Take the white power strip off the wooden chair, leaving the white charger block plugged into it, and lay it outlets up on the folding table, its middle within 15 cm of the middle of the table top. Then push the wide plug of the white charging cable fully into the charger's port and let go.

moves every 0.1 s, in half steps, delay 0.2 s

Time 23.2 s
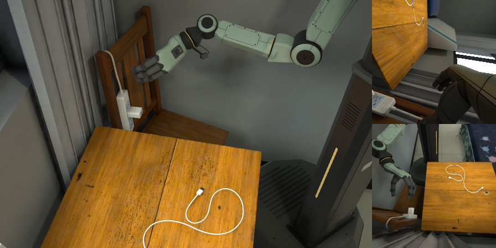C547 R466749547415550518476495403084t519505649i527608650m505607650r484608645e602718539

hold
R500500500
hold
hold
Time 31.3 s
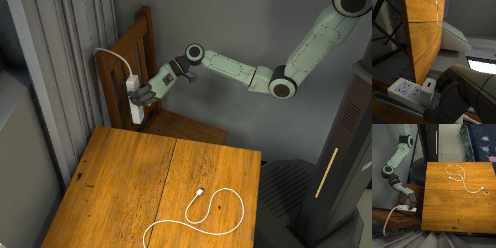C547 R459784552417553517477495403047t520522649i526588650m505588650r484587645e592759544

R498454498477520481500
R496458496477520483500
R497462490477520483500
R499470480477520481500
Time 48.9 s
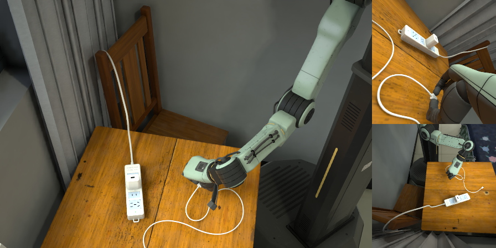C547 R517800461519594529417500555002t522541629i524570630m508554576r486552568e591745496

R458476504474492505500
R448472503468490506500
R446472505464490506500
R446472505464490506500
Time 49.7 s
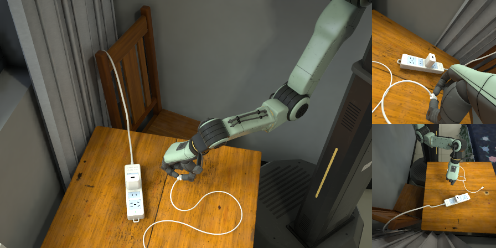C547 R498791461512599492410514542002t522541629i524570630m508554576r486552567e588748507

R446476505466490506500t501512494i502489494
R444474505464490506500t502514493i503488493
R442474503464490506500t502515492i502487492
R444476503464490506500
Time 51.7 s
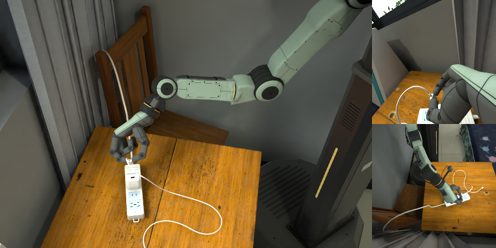C547 R460772460510563423402519504002t522541629i524570631m508555575r486552567e569742522

R500544500e500544500
R500544500e500542500
R500538500e500540500
R500524500e500532500
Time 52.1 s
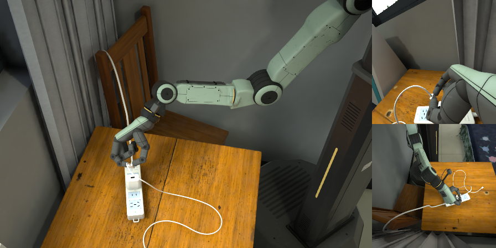C547 R460779460510563423402520504002t522541629i524570631m508555575r486552567e569748522

hold
hold
hold
hold
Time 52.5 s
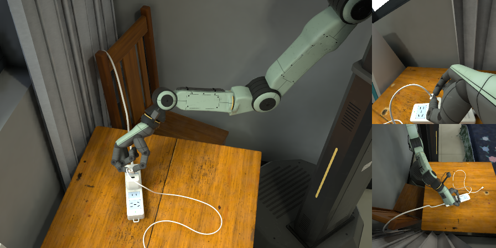C547 R460785460509563423402520504002t522541629i524570631m508555575r486552567e569755522

R500502500500498498500
R500502498500496498500
R500502498502494496500
R500502498502494496500
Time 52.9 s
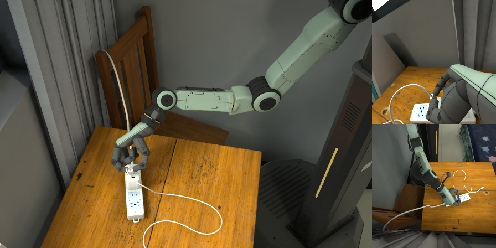C547 R460785460510563423402520503002t522541629i524570631m508555575r486552567e569754522

R498500498500496496500
R500502498500496496500
R500502498502496496500
R498502500502496496500
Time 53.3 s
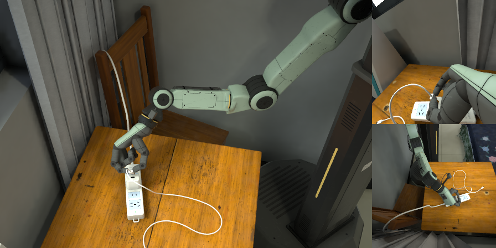C547 R460785460515564424403523500002t522541629i524570631m508555575r486552567e566752522

R498502498502494496500
hold
R500502498500496496500
R498502498500496496500
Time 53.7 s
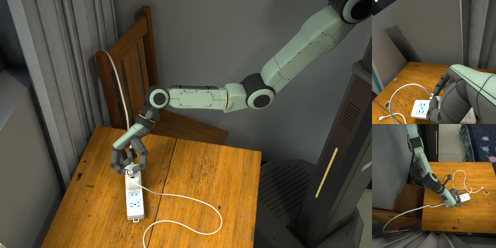C547 R460786459520564426403526497002t522541629i524570631m508555575r486552567e563750522

R498500498502496498500
R500502498502496498500
R500502500500496498500
R500500500
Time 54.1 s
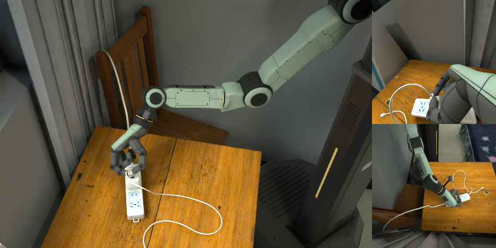C547 R460786459523564427404528494002t522541629i524570631m508555575r486552567e561748521

hold
hold
R500504500500500498500
R498506500
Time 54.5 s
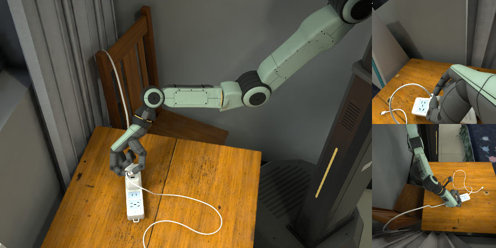C547 R460786459525564427405529492002t522541629i524570631m508555575r486552567e560748521

R496506500
R496504500500498500500
R498500500500498504500
R500498500499498510500
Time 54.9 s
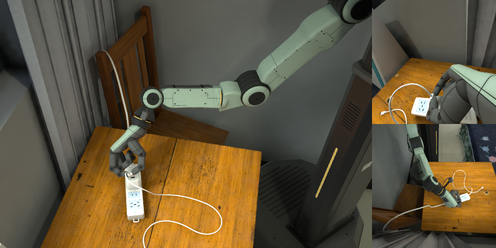C547 R460787459526564427405530492002t522541629i524570631m508555575r486552567e559747521

R502500500499496510500
R502500500499496510500
R502500500497498510500
R504500500497496512500
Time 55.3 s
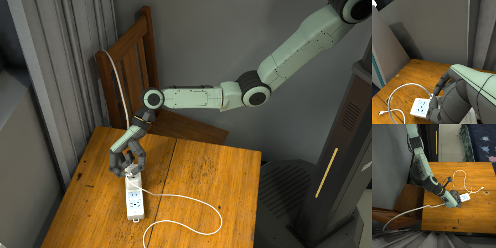C547 R459788459524565428404525490002t522541629i524570631m508555575r486552567e560748521

R504500502497496512500
R502500502497498510500
R502500500497498510500
R502500500499496510500
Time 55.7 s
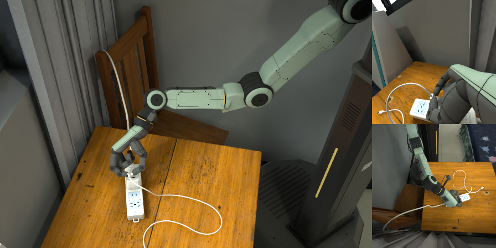C547 R460788459521566428402516487002t522541629i524570631m508555575r486552567e562750522

R504500500499496510500
R502500500497496510500
R502500500
R502500498500500502500
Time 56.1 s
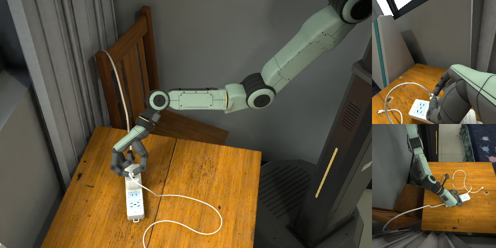C547 R460788459517567428402509484002t522541629i524570631m508555575r486552567e565751523

hold
hold
Rt501507497m500499501r500500501
hold
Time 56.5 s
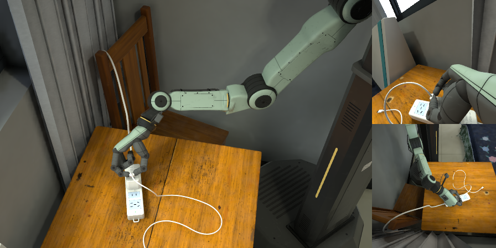C547 R460788459516567427402506483002t522541629i524570631m508555575r486552567e565752523

hold
R500500502496500500500
R500500504490500499500
R500502504488500497500
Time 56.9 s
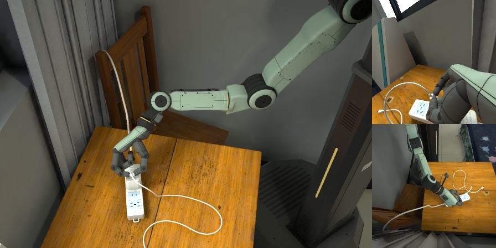C547 R460788459516567427402506483002t522540629i524570630m508554576r486552567e565752523

R500500502488500497500
R500500502490500499500
R500500502490500499500
R500502502488500499500
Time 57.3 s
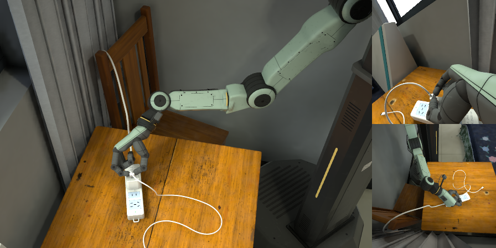C547 R460788459517561422402506483002t522540629i524570630m508554576r486552567e565752524

R500502504488500499500
R500500504490500497500
R500500502490500497500
R500502502488500499500
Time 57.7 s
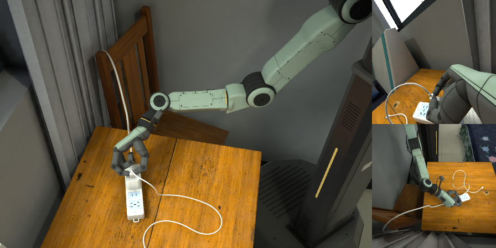C547 R460788459517554417402504482002t522540629i524570630m508554576r486552567e565752525

R500502502488500499500
R500502502488500497500
R500502502488500497500
R502504504486500497500
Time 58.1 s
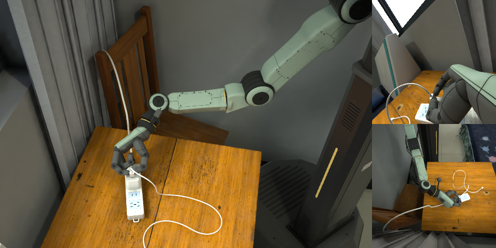C547 R460788460518547413402504482002t522540629i524570630m508554576r486552567e564751526

R500502504486500497500
R500502502
R500502500500500500500
hold
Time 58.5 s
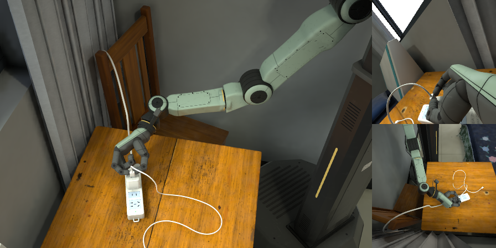C547 R460788460519537409402504482002t522540629i524570630m508554576r486552567e563750527

R502500500502500500500
hold
hold
hold
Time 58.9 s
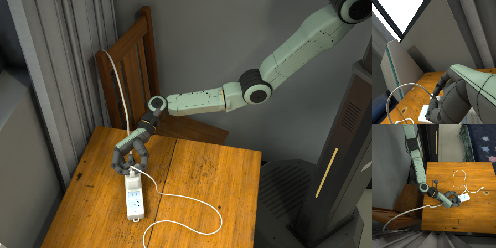C547 R460788460519538409402504482002t522540629i524570630m508554576r486552567e563750527

R500504500t501509496i502492496
R500506500t501511495i502490495
R500510500t501513494i502489494
R500516500t501515492i502487492
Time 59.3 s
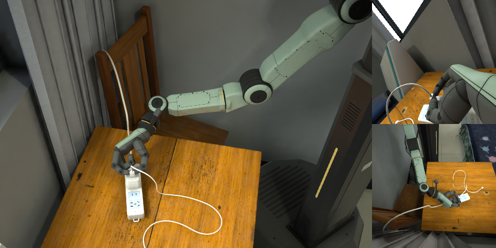C547 R460788460519538409402504482002t522540629i524570630m508554576r486552567e563750527

R500520500t501518491i503485491
R502522500t502520489i504483490
R504526500t501523488i504481489
R502526500t501525485i504480487
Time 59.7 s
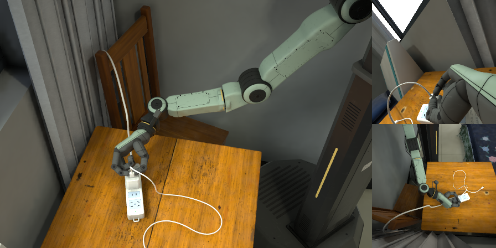C547 R460790460519537409402504481002t524540630i525569630m508554576r486552567e561749527

R502520498
hold
Ri504480488
hold
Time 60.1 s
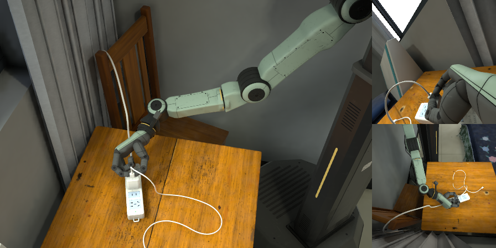C547 R460792461519537409402503481002t525540630i525569629m508554576r486552567e560749527

Rt500526484i504480487
R504512496t500527483i504479487
R504508496
R502504496
R502500498t500521488i503483491
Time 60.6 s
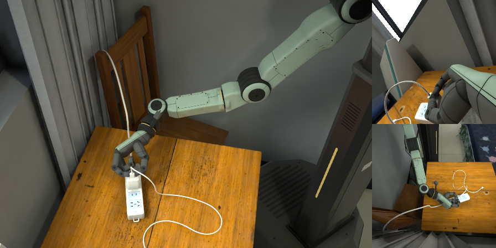C547 R460792461518538409402503482002t525540630i525569629m508554576r486552567e561749527

Rt500508496i501494497
R502500498t501500500i501500500
Rt500499500i500501500
Rt500498500
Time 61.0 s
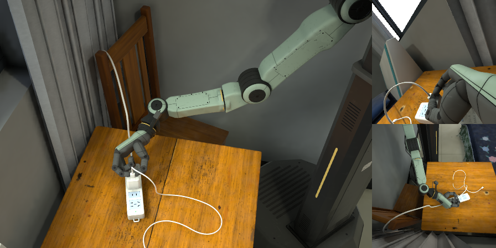C547 R460791460519538409402504482002t524540630i525569630m508554576r486552567e561750527

Ri499502500
Rt500496500i499504500
Rt500493500i499509500m500499504r500498503
Rt499495499i499510501m500498508r500497507
Rt498498499i498510501m500498509r500497508
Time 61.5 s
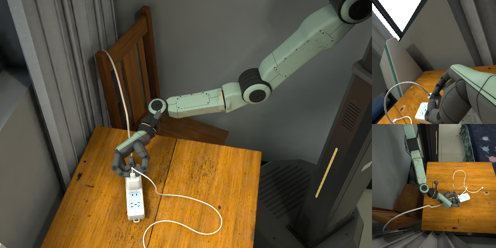C547 R461791460519538409402504481005t524538630i525570629m508554576r486552567e562750527

R500496500t498501499m500500507r500498507
R500478500i499504501m500501505r500499505
R498458498t500505498i501496499r500500503
R500458492t501513494i502486495m500500499r500501499
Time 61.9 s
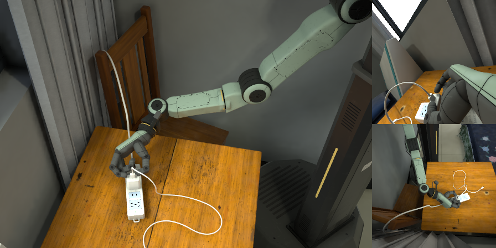C547 R460791460519538409402504482013t523534629i523581630m508552585r486548576e562750527

R503472488t500499500i500498500m500500502r500500501
Rt500499500i500499500m500500501r500500501
Rt499493503i499505503m500500502r500500502
Rm500500501
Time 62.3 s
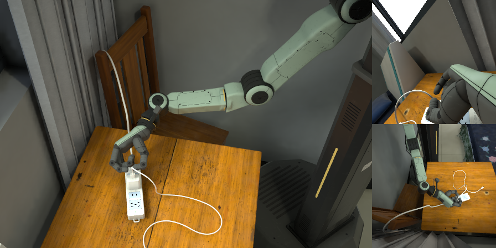C547 R460783459519538409402504482002t523542626i524573627m508552587r486549578e564751527

R500498500t500499501i500500501
Rt500504501i501496501
hold
Rt500504500i500495500
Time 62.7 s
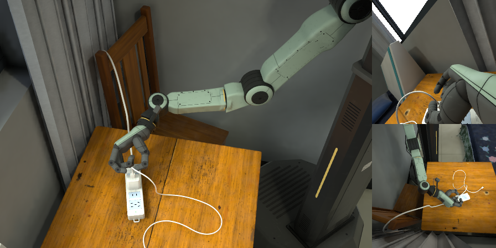C547 R460783459519538409402504482010t522536628i523578630m508552589r486549579e564751527

Ri500495500
Ri500495500
Rt500501500i501495500
Rt500503500i501495500
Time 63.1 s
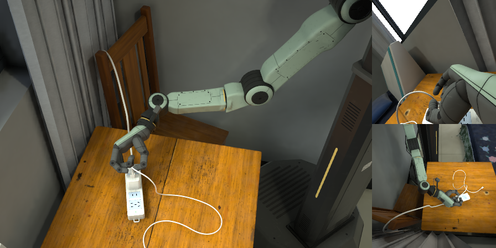C547 R460783458519538409402504482003t523540629i524572631m508552590r486549580e564751526

Rt500504500i501495500
Rt500504500i501495500
Rt500504500i501495499
Rt499505500i500495499
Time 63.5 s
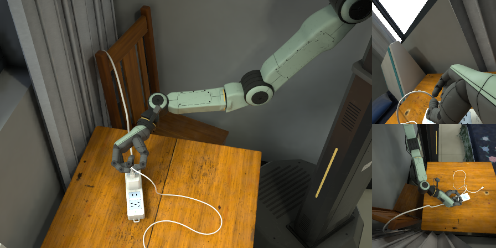C547 R460783458519538409402504482000t523543629i525566631m508552590r486549580e564751527

Ri500495498
Rt500505497i501495497
Rt502514491i503486490m500500497r500500497
R500500500t503523485i505478484m500499496
Rt503525484i505477483r500500496
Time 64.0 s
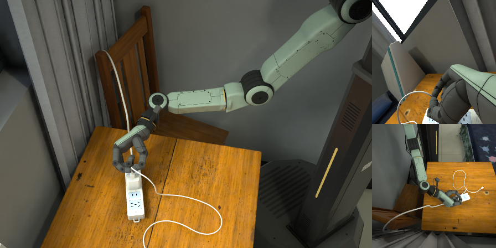C547 R460783459519538409402504482000t523546630i525563632m508552590r486549580e564751527

R500504502m500500496r500500497
R500510500m500500496r500500497
R500514500m500500496r500500497
R502518500m500500496r500501497
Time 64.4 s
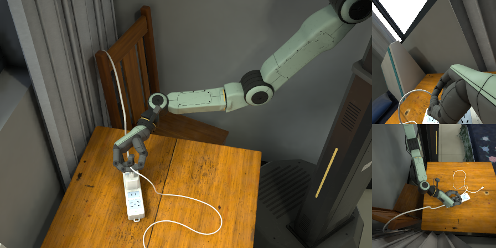C547 R460783459519538409402504482000t523549628i526560629m508552585r486549575e564751527

R502522500m500500496r500501497
R502526500m500500496r500501497
R502530500m500501497r500501497
R504534500r500501497
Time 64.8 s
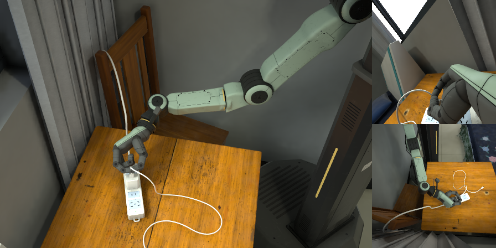C547 R460784459518538409402503482000t523548628i526560629m508552580r486549572e563750526

R504540498t502521487i504481487m500502499r500501498
R504544498t502518490i504484490
Rt501516492i503486492m500500501r500500501
Rt500514494i502489494m500500502r500500502
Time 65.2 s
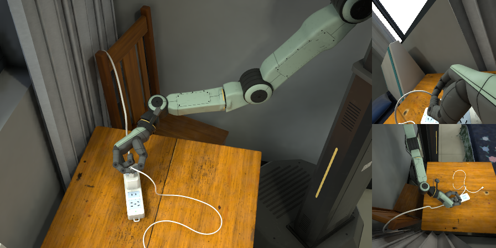C547 R460785459518538409402503482000t523548627i526560629m508553577r486551568e562750526

Rt500511496i502491496m500499503r500499503
Rt499508497i501494497m500500503r500499503
Rt499506499i501496499m500499504r500499503
Rt497504499i500498500m500500504r500499503
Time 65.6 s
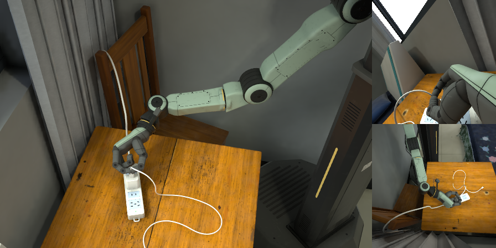C547 R460785459518538409402502482000t525547628i526559628m508553578r486551570e562750526

Rm500500504r500499503
Rr500499503
hold
R508532498
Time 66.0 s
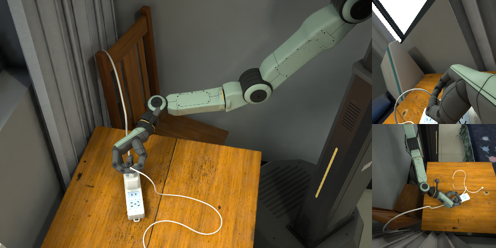C547 R459786459518538409402503482000t526546628i526560628m508553583r486549573e562749526

R508520498
R508510496
R506502496m500500501r500500501
R506500498t496502499i500499500m500500502
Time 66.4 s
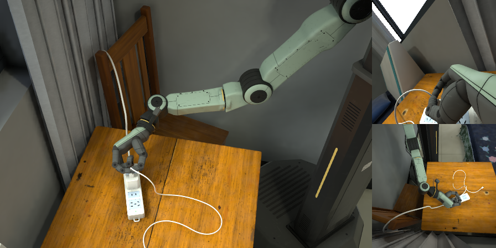C547 R460785459518538409402503482000t526546628i526560629m508553584r486549575e562750527

Rt497495500i499509501m500500503r500500502
Rt497488501i498518500m499499504r500500503
Rt498487500i498518500m499500503r500500503
Rm500500502
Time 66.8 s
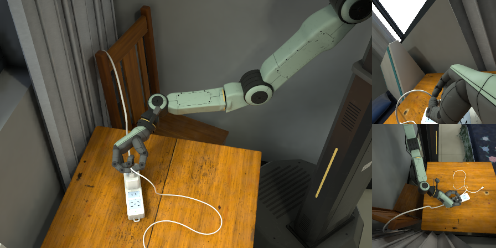C547 R460785459518538409402504482000t524543629i525566630m508553587r486549577e563751527

hold
hold
Rt500499500
R495498520t500497500i500503500
R489492545504500502500
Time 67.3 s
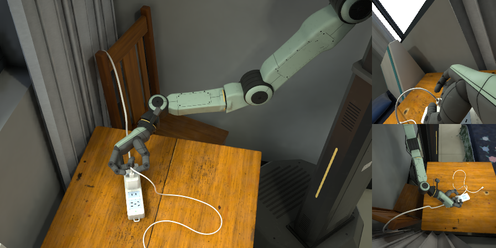C547 R460785459519538409402504482016t522531629i523581630m508552589r486549579e563751527

R489480555514500505500
R491470548526500505500
R492466538534500506500
R492466534534500508500
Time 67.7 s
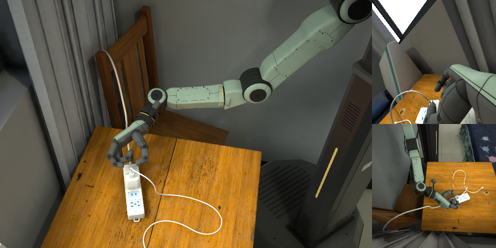C547 R459783467518542411402503482020t522529629i523584630m508552589r486549579e563751529

R492472528528498508500
R495480520522498503500
R497488510514500503500
hold
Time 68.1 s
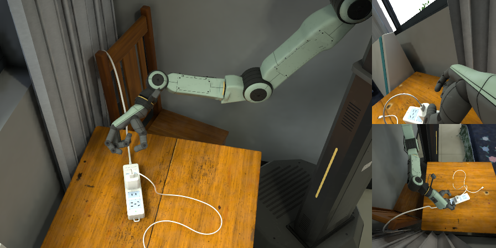C547 R457777475515563424402503483021t522529629i523584630m508552589r486549579e563751530

hold
R500500500
hold
hold
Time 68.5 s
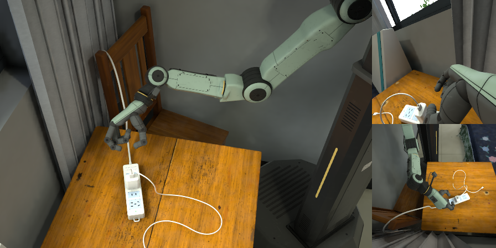C547 R457776476514568428402503483021t522529629i523584630m508552589r486549579e563751530

hold
hold
hold
hold
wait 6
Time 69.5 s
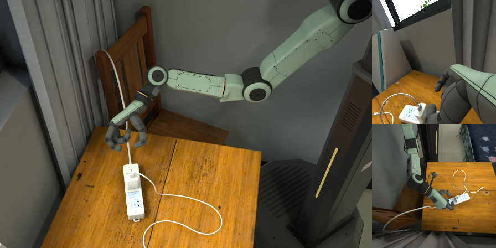C547 R457776476515567428402503483021t522529629i523584630m508552589r486549579e563751530

hold
hold
hold
hold
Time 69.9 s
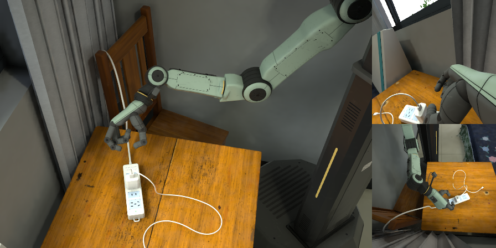C547 R457776476515567428402503483021t522529629i523584630m508552589r486549579e563751530

done
